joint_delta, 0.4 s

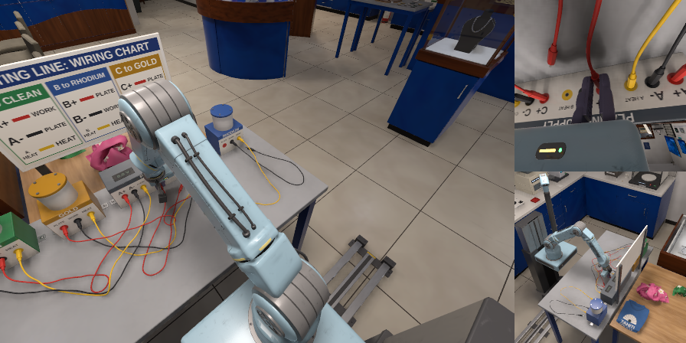R joints -7 46 -2 99 -4 18 1, 653 51 61, 32 1 -95, 0 100 1, 10. Torso joints 545. Base. Camera 1 132 713, 52 -45 -73, -65 -76 0

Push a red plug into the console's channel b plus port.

R501510500476496517495490 B500500500
